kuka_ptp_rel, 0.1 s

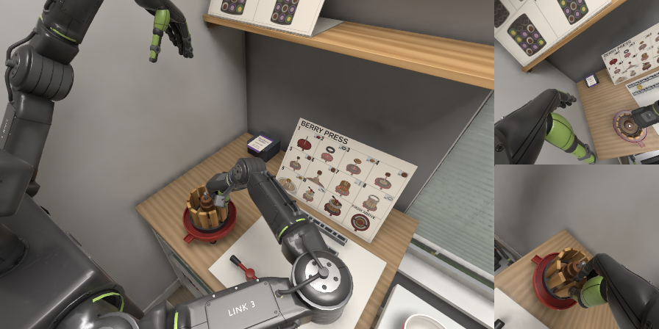R joints 94 42 -93 103 113 -56 -36, 436 -62 1032, 1 2 -100, -2 100 2, 0, tips 16 37 124, 17 57 125, 7 45 63, -11 43 56, -22 42 51. L joints 137 3 -86 29 96 -113 33, 499 92 1439, -22 -3 -97, -97 -9 22, 96, tips 15 12 123, 21 -106 124, 4 -106 125, -13 -107 122, -28 -104 102. Torso joints 459. Base. Camera 107 -417 1651, 58 43 -69, 58 -81 -2

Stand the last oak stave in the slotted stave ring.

R: PTP_REL {A1 -0.47, A2 0.10, A3 -0.02, A4 0.23, A5 -0.41, A6 0.83, A7 0.23}
R: GRIP(0.4)
